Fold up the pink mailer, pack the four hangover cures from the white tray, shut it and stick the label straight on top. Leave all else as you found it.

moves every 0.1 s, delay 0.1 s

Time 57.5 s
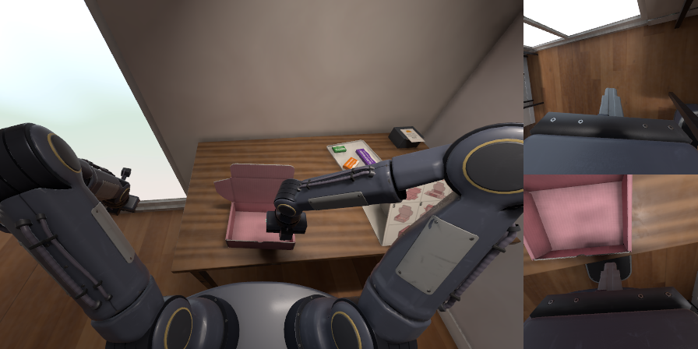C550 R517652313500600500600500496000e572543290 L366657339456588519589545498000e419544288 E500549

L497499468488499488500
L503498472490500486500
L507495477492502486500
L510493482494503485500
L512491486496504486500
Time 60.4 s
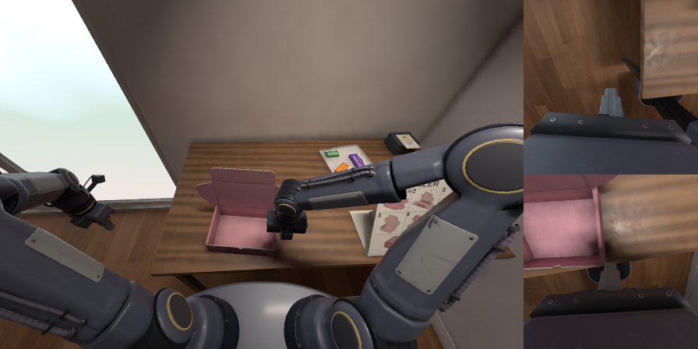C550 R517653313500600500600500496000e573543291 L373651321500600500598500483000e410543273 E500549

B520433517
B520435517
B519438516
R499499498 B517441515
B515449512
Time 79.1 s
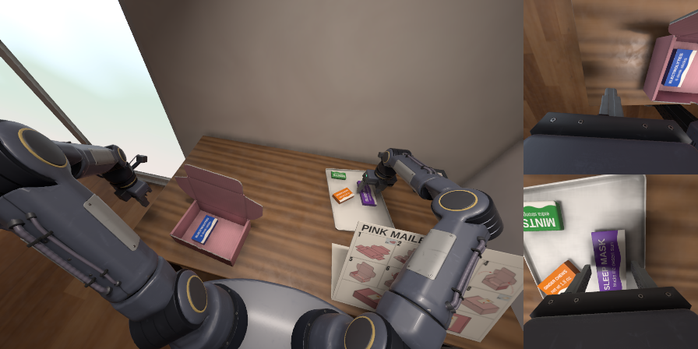C550 R622680379501600510599501488073e610593301 L393651344500600500593500464000e420543290 E511549

R500504499
hold
hold
R500499499501500500497
hold
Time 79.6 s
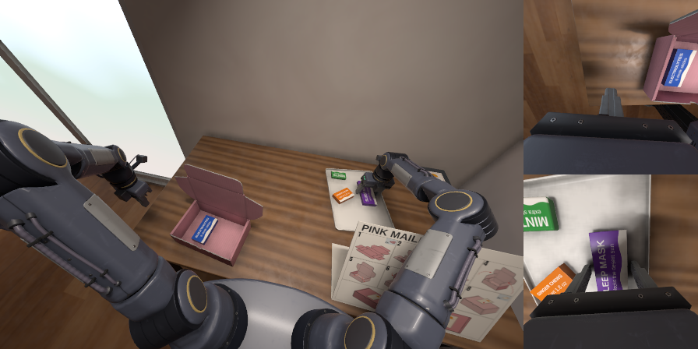C550 R622683379501599510599500488073e610595301 L393652344500600500593500464000e420543290 E511549

hold
hold
R500499499500500500497
hold
R500499499500500500497
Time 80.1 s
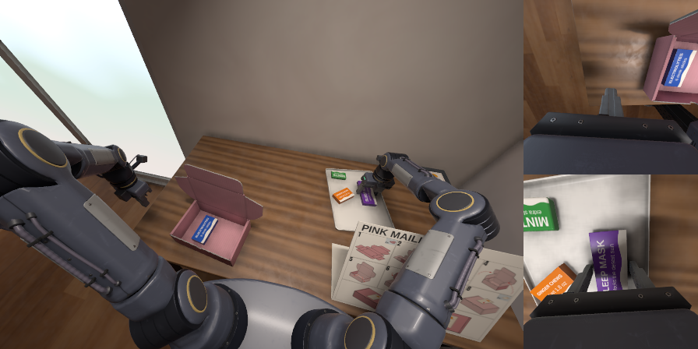C550 R622683379501599511599501488068e610594301 L393652344500600500593500464000e420543290 E511549

hold
R500499499500500500497
hold
R500500499500500500497
hold
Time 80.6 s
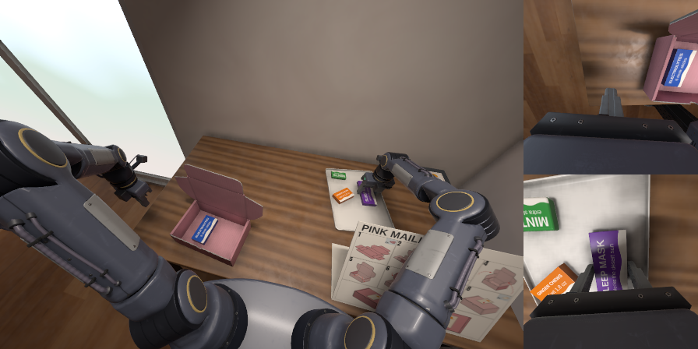C550 R622683379501599511599501488062e610594301 L393652344500600500593500464000e420543290 E511549

R500499499500500500497
hold
R500496499500500500497
R499482499
R498466499
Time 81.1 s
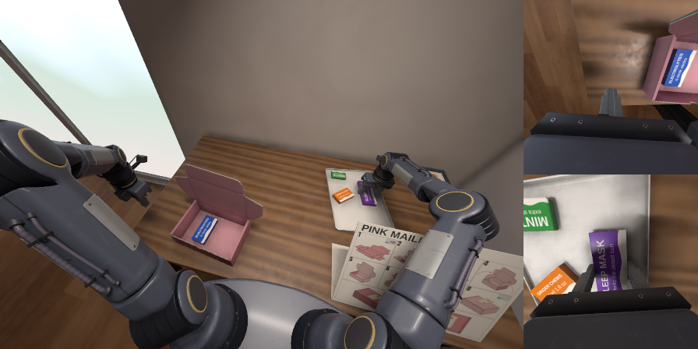C550 R622683379501599510599501488057e610594301 L393652344500600500593500464000e420543289 E511549

R493453496e498474491
R485451492e497469487
R472460485500501500500e496466484
R460474480500502500500
R452485475500502500500
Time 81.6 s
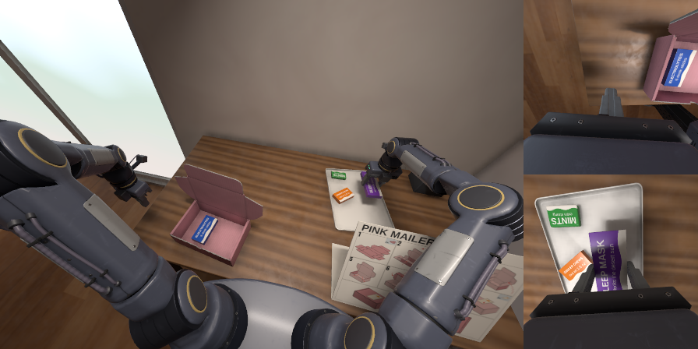C550 R616663376501599511599500488057e609580295 L393651344500600500593500464000e420543289 E511549

R450493474500502500500
R449496473500503500500
R449497473499503500500
R451497474499503500500
R450497474500502501500e487484495
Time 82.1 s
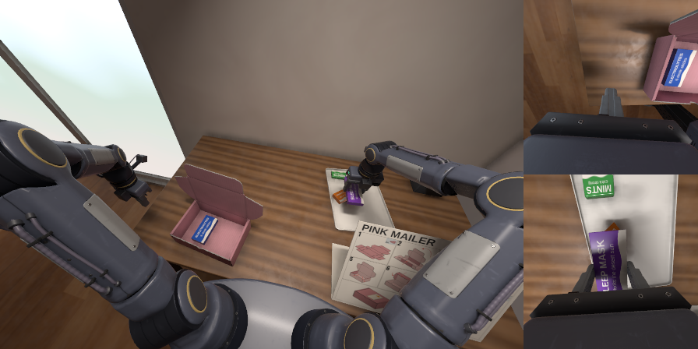C550 R591658363502599511599500483057e603564288 L393651344500600500593500464000e420543290 E511549

R449497474500502501500e486485496
R449497473500503501500e484485498
R449497472500503500500e481486500
R451497472500503500500
R452498469
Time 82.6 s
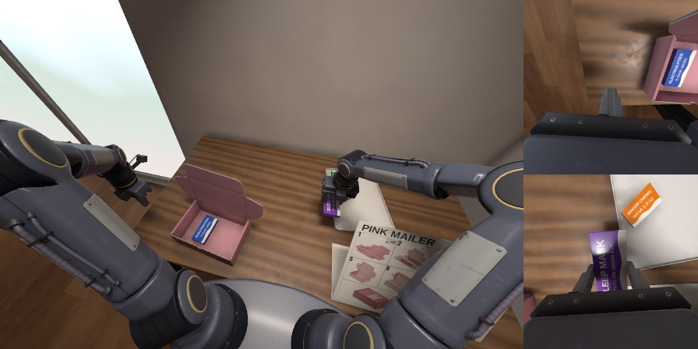C550 R565657350502599511598500478057e595556286 L393651344500600500593500464000e420543290 E511549

R455498467500502501500
R457498463500503501500
R458499460499503500500
R460499459499503500500
R461500459500503500500e481492499
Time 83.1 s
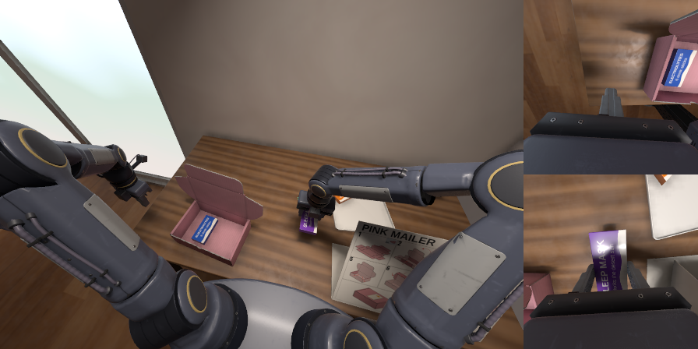C550 R539657331503599510596500473057e582548285 L393651344500600500593500464000e420543290 E511549

R462499459500503501500e480493500
R461499460500503501500e477493502
R457499464
R454500471500502500500
R450501484499503500500
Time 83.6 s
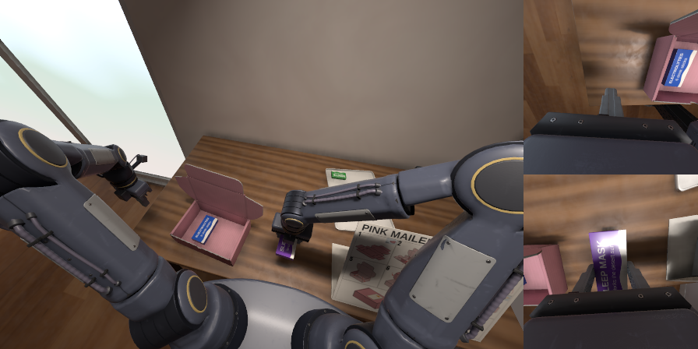C550 R518656311503599511595500469057e568544287 L393651344500600500593500464000e420543290 E511549

R447501498499503501500
R447501510500503501500
R449501517e462517522
R448501521500502500500e463521522
R449501522e463522519
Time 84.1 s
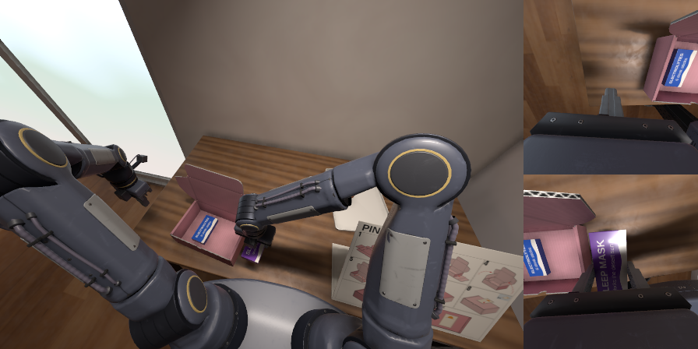C550 R493657313504599510594500465057e551549295 L393652344500600500593500464000e420543290 E511549

R449500522e462522516
R450500521e462522513
R456501519e466522510
R465501515e473519506
R480500509
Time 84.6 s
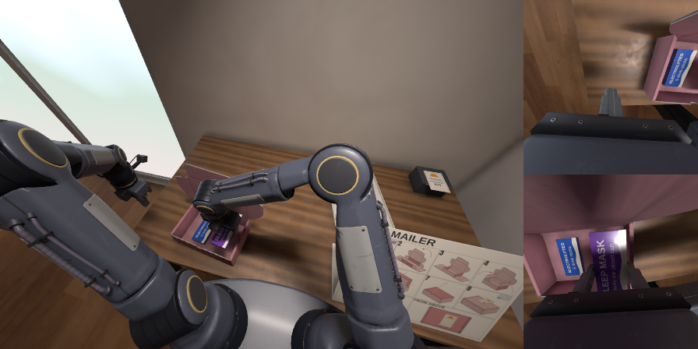C550 R468658324505599509593499464057e532561303 L393652344500600500593500464000e421543290 E511549

R493499502
hold
hold
R502516501
R503534502
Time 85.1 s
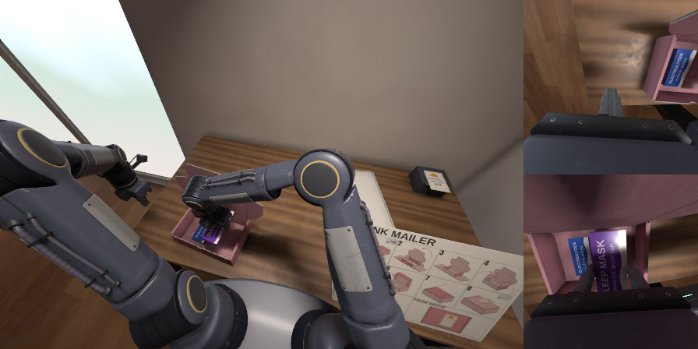C550 R462658326504599509593500464057e528564304 L393651344500600500593500464000e420543289 E511549

R503546501500499500500
R501543500
R501539498e489522510
R501533498
R501519499
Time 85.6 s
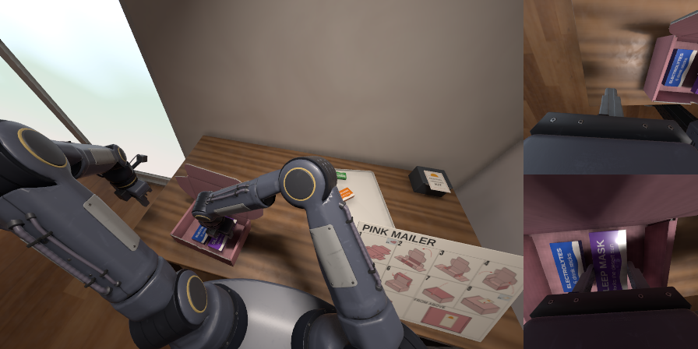C550 R463678327504599509593500464057e522573308 L393651344500600500593500464000e421543289 E511549

R500506499501500500510
hold
hold
hold
R501496499
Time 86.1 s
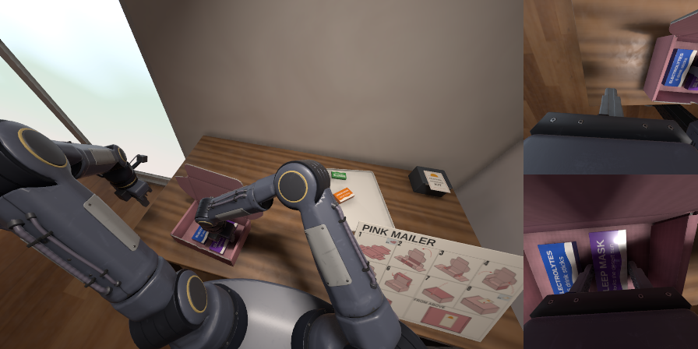C550 R463683327504599510593500464067e521576309 L393652344500600500593500464000e421543290 E511549

R501479499
R501460499
R505448497500501501500
R513450494499503500500e524473490
R526459489499505500500e531472490
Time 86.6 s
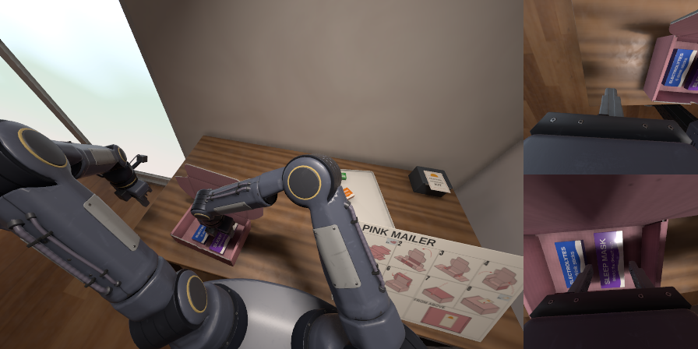C550 R464670326503599510593500464067e525568306 L393652344500600500593500464000e421543290 E511549

R538471483499506500500e537471488
R548484479499507501500e539473486
R551494477499507501500e538477485
R553499477499507501500e537479484
R552500477499507500500e536481483
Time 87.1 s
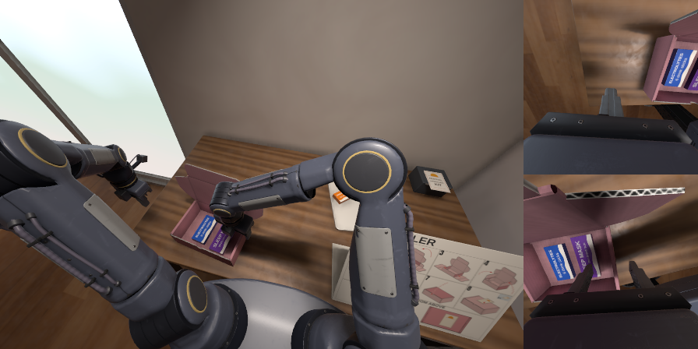C550 R483657319503600509589501454067e544554299 L393651344500600500593500464000e420543290 E511549

R553500478499508500500e536483481
R553500481499507500500
R554501490499507500500
R555501501499507501500
R551502515499507501500
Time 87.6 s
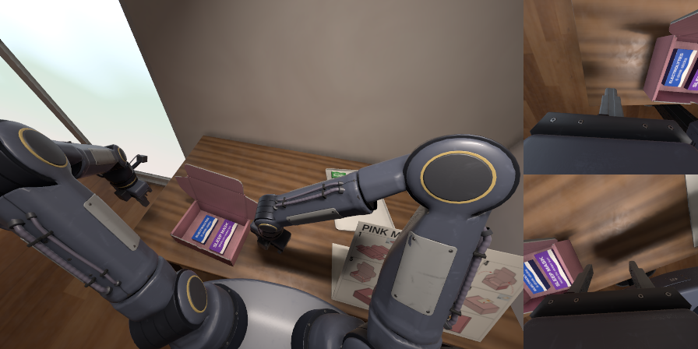C550 R510657310503600507582501443067e562545289 L393652344500600500593500464000e420543290 E511549

R549503525499507500500
R544504532499507500500
R542504535499507500500e525510503
R543504536499508500500e524512505
R543504537500508500500
